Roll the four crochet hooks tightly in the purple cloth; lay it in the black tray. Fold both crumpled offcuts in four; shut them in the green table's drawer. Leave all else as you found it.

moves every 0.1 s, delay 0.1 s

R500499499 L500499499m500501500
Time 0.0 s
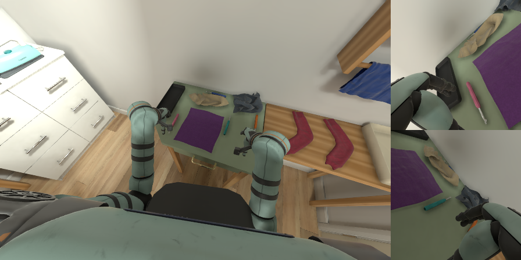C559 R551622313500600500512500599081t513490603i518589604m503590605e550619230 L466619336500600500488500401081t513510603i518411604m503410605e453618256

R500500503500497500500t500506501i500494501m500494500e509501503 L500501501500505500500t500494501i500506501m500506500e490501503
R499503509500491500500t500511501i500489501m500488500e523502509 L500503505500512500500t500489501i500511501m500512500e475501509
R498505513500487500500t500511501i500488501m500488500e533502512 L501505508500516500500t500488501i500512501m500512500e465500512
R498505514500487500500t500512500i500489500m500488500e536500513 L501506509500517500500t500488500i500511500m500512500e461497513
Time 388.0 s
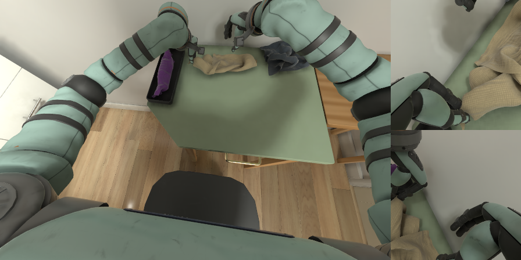C571 R527577361492598518464480591039t512513604i518565605m503565605e597557287 L494596364500600500473500404000t513469606i517457606m503460606e424567303

R490512518491497496500t500503500i500498500
R490512517491497496500t500502500
R490511516491497496500t500506499i500496499m500498500
R491511516491497496500t500499500i501500500m500500501
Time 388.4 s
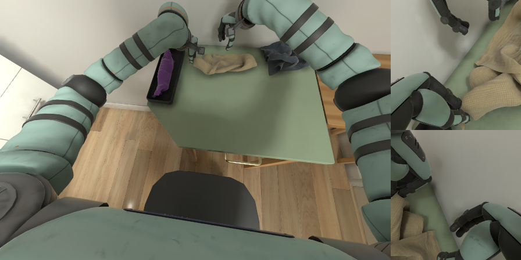C571 R524583368498600504459496591035t513516604i518563605m503564605e586555292 L494596363500600500473500404000t513469606i517457606m503460606e425567303

R491511516492497496500t500504500i500497500m500499500
R491511516492498496500t500498500i500500501m500498500
R493513512492499496500t500502500i500499500m500499500
R496516507493500496500t500498500i500501500m500498500
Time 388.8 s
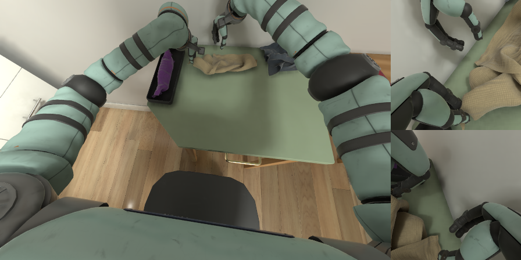C571 R520589375504599490456511589031t513519604i518561605m503563605e570551297 L494596363500600500473500404000t513469606i517457606m503460606e425567303

R498517505494500496500m500499500
R498516503495500497500
R499512500497500498500
R501508497e473492498
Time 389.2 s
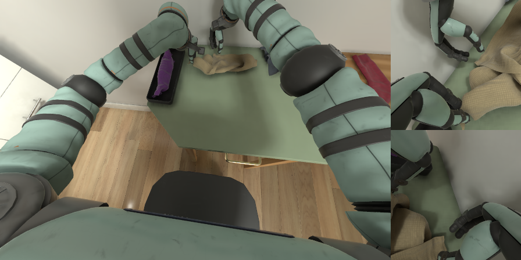C571 R518597378509598480456522587032t513517604i518562605m503562605e553547298 L494596363500600500473500404000t513469606i517457606m503460606e425567303

R502506496e482496498
R502505495
R502507495
R502506496
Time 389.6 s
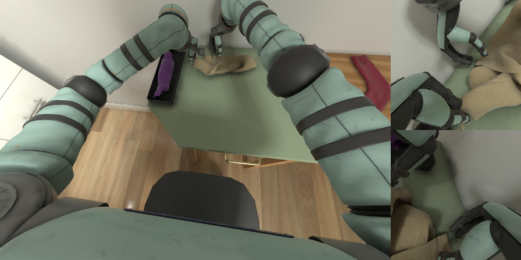C570 R519601379509598480456522587032t513517604i518562605m503562605e546546297 L494596364500600500473500404000t513469606i517457606m503460606e425568303

R501503495
hold
hold
hold
hold
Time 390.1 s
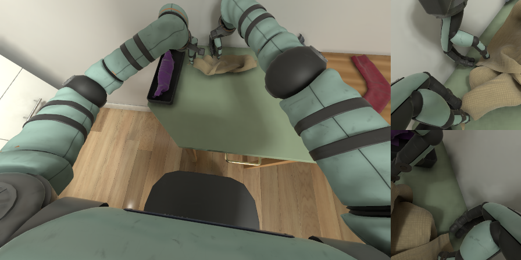C570 R519603379509598480456522587032t513517604i518561605m503562605e545546297 L494596364500600500473500404000t513469606i517457606m503460606e425568303

hold
R502498497502500501500
R502499496505500502500
R503500494506500503500e542522500
R504500494506500503500e532515498
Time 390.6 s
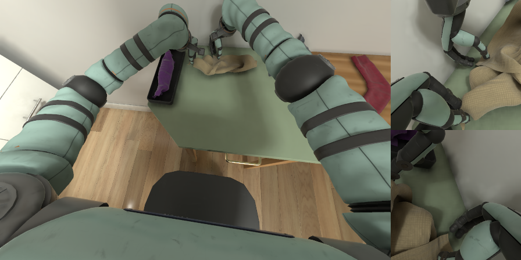C570 R519603379508599485456517588032t513517604i518562605m503562605e553551297 L494596364500600500473500404000t513469606i517457606m503460606e425568303

R502500495505500503500e519510498
R501500497505500503500e511508497
R501500497504500502500
R501499497503500502500
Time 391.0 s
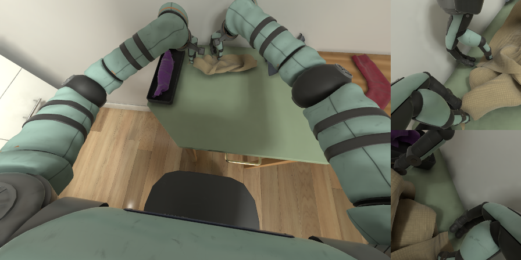C570 R519604378503600493456508589032t513517604i518562605m503562605e565556297 L494596364500600500473500404000t513469606i517457606m503460606e425568303

R500499498502500501500
Ri500499500
hold
hold
Rt500504500i500495500m500495500
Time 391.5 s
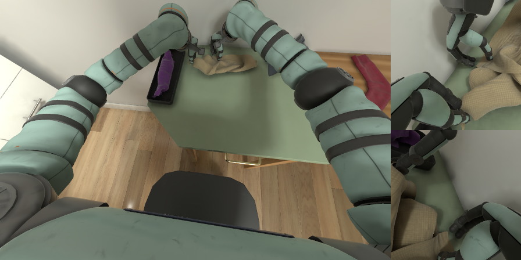C570 R519604378502600495455505589032t513517604i518561605m503562605e567557296 L494596364500600500473500404000t513469606i517457606m503460606e425568303

hold
Rt500504500m500495500
Rt500503500i500495500m500495500
Rt500503500i500495500m500495500
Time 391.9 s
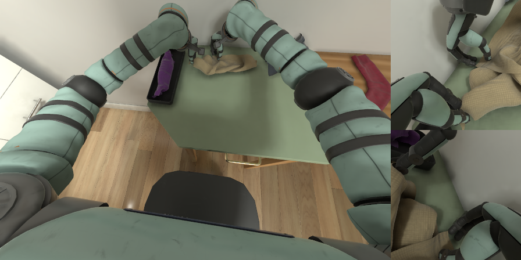C570 R519604378502600495455505589023t513521604i518557605m503556605e567557296 L494596364500600500473500404000t513469606i517457606m503460606e425568303

Rt500503500i500495500m500495500
Rt500504500i500495500m500495500
Ri500495500m500495500
Rt500504500i500495500m500495500
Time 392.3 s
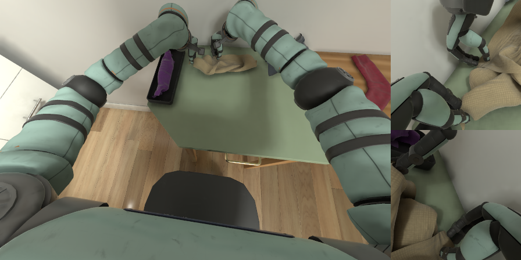C570 R519604378502600495455505589014t513524604i518551605m503550605e567557296 L494596364500600500473500404000t513469606i517457606m503460606e425568303

Rt500504500i500495500m500495500
Rt500504500i500495500m500495500
Rt500504500i500494500m500495500
Rt500504500i500494499m500495500
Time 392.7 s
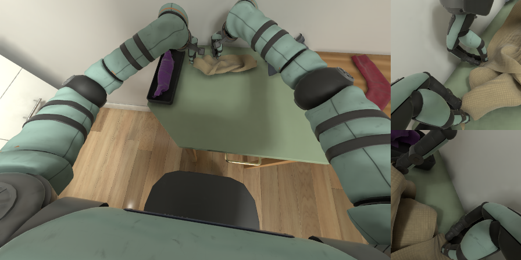C570 R519604378502600495455505589004t513529604i518545606m503544605e567557296 L494596364500600500473500404000t513469606i517457606m503460606e425568303

Rt500504500i500494498m500495500
Rt500504500i500495498m500496499
Rt500505500
Rt500505500m500498500
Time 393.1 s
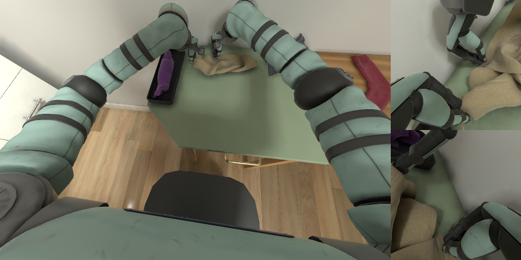C570 R519604378502600495455505589000t513532605i518540605m503539605e567557296 L494596364500600500473500404000t513469606i517457606m503460606e425568303

Rt500506499
Rt500507499
Rt500508499
Rt500506498i499499500m500498499
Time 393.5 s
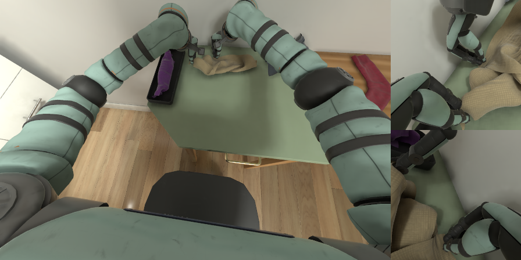C570 R519604378502600495455505589000t512534605i519541605m503538606e567557296 L494596364500600500473500404000t513469606i517457606m503460606e425568303

Rt501511496i498495498m500497498
Rt502516494i498490496m501495497
hold
hold
hold
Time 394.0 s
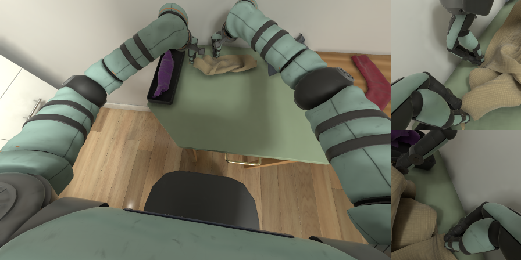C570 R519604378502600495455505589000t513538605i519542606m504538605e567557296 L494596364500600500473500404000t513469606i517457606m503460606e425568303

hold
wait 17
R502491498502500501500t501513495 L500496498
R504483498503500502500t501507497i498495498m499501499 L500494497
R504480498503500502500t500491501i499508501m499517503 L500492497
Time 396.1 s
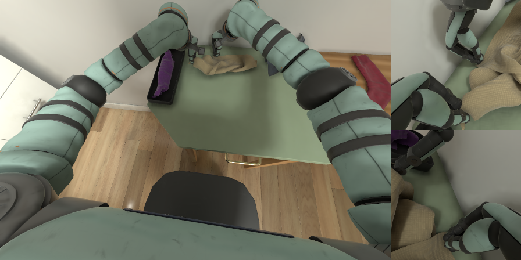C571 R520602378501600497455503589000t513538605i519542606m504538605e568557296 L494596363500600500473500404000t513469606i517457606m503460606e425567303

R505481498503500502500t500481501i499520501m499524501 L500491497
R509483493504498503500t500478500i499521500m500524500 L500488495502501499500
R515485486506495504500t500482499i499516499 L501484493503502499500
R518486483507494504500 L502481492503503499500
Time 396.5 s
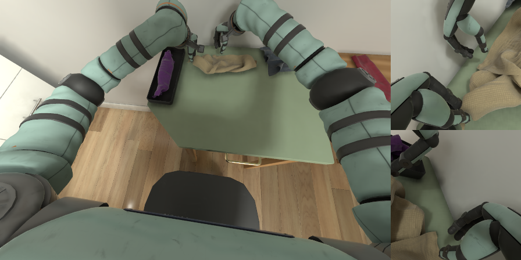C571 R523594376497600503453496588028t513521605i518561606m503561606e575557295 L494592362501600502472502404000t513469606i517457606m503460606e424566303

R518486483506494504500i500503499 L502480492504503499500
R517487483506494504500 L501481492504503499500
R516487483506494504500 L500482492503503499500
R517486483506494505500 L500482492503503498500
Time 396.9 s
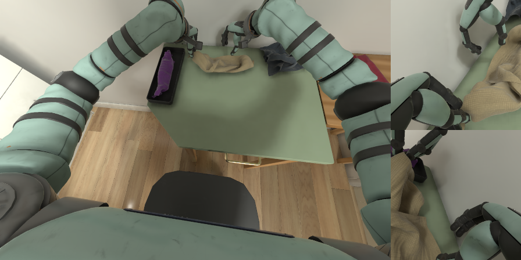C570 R530589370491599512446485583039t513514604i518565605m503565606e590560289 L494584359502600507468507406000t513469606i517457606m503460606e421564304

R517486484506494505500 L501482492504503498500
R517487484506495504500 L501481492504503499500
R517487484506495504500 L500481492503503499500
R517487483506494504500 L500482492503503499500
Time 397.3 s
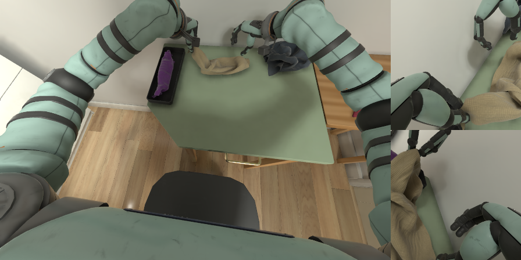C570 R538584363483596521441473576039t513514604i518565605m503565606e602562281 L495576356505599512464513408000t513468606i517457606m503460606e419562304

R515488485505494504500 L501483493503503499500
R509492491503497503500 L501489496502502499500
R503496496501499501500 L500495498
R500498499
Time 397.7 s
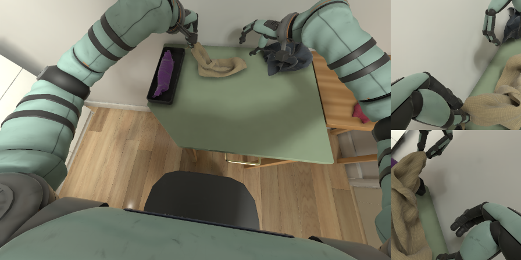C570 R543580359477594526438465571039t513514604i518565605m503565606e610563275 L495571355507599516461517410000t513468606i517457606m503460606e417560304

hold
hold
hold
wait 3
R502498494502498502500 L502485494504502498500
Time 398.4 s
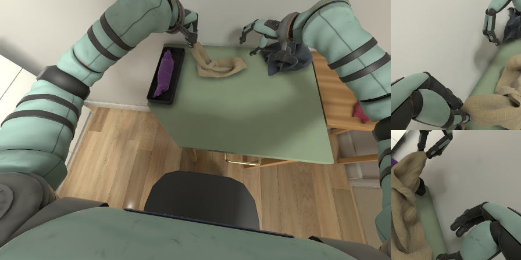C570 R543580359477594525438466570039t513514604i518565605m503565606e610563275 L495571355507599516461517410000t513468606i517457606m503460606e417560304

R505497489503496504500 L505472489508505496500
R506496487504495505500 L507467487509506495500
R506496488504495505500 L506468488509506495500
R505497488504495505500 L506469489509506495500
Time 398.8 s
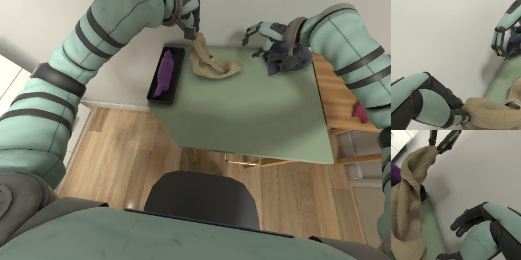C570 R545579355470591528436459565039t513514604i518565605m503565606e613565271 L498560351514596526456529415000t513468606i517457606m503460606e416558304

R505497488504495505500 L506468489509506494500
R505496488504495505500 L506468488509506494500
R505497488504494505500 L505468488509505495500
R505497488504494505500 L504470489508504495500
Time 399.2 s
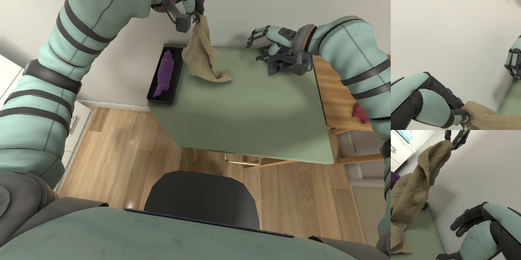C570 R547578350461587531435450557039t513514604i518565605m503565606e616568265 L501547347524590537452544424000t513468606i517457606m503460606e415555305

R506497488504495505500 L504472491506504495500
R505497489504495505500 L504474491506504495500
R505497489504495505500 L503474491506504495500
R505496488504495505500e501509490 L503474491506504495500
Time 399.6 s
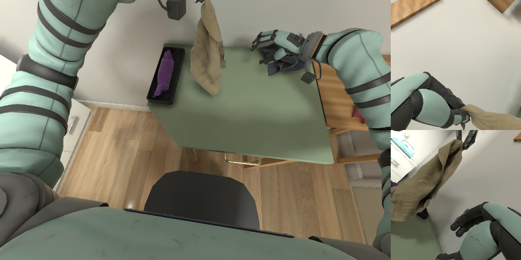C570 R549577346452581533435442549039t513514604i518565605m503565606e618573259 L503535343533583544451555432000t513468606i517457606m503460606e416552305

R505496488504495505500 L503473491506504495500
R505497488504495505500 L503473491506503495500
R505497488504495505500 L503473491506503495500
R505497489504495505500 L504473491506504495500e507499503
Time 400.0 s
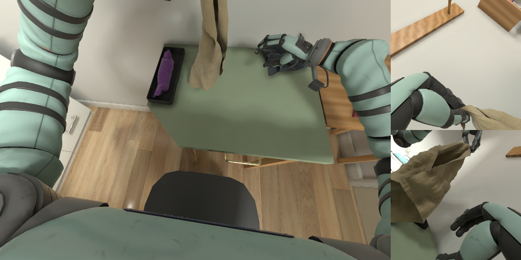C570 R552576341443575534436434540039t513514604i518565605m503565606e618577254 L505523340541577550452564440000t513468606i517457606m503460606e416549306

R505497489504495505500 L503475491506504495500
R503497493 L502485494504502497500
hold
L499498499
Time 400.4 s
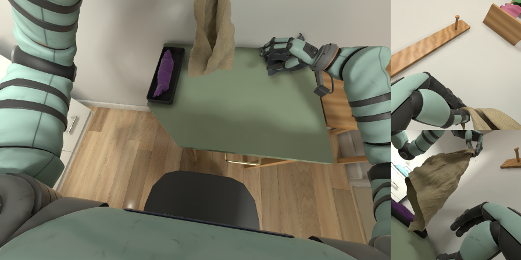C570 R553575338437570534438429534039t513514604i518565605m503565606e617581251 L507515338547571553453571447000t513468606i517457606m503460606e418548307

hold
hold
hold
hold
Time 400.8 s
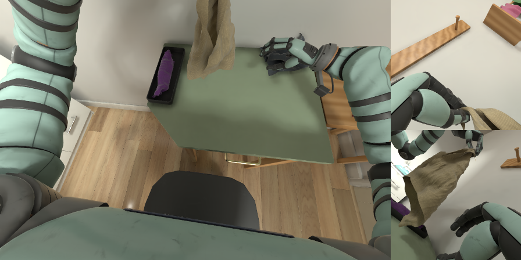C570 R553575338437571533438429534039t513514604i518565605m503565606e617581251 L507515338547571553453571447000t513468606i517457606m503460606e418548307

hold
L498499499
hold
R498498499
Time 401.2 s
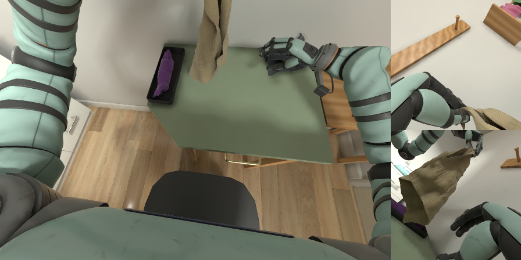C570 R553575338438571533438429534039t513514604i518565605m503565606e617581251 L506515338547571553453571447000t513468606i517457606m503460606e418548307

hold
hold
hold
hold
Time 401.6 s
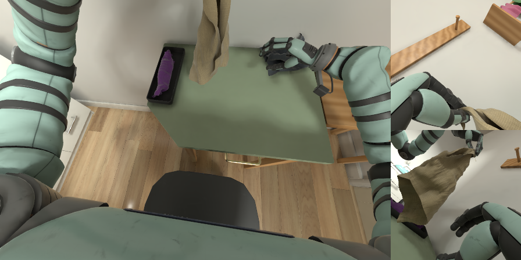C570 R553575338438571533438429534039t513514604i518565605m503565606e617581251 L506515338547571553453571447000t513468606i517457606m503460606e418548307

hold
hold
hold
hold
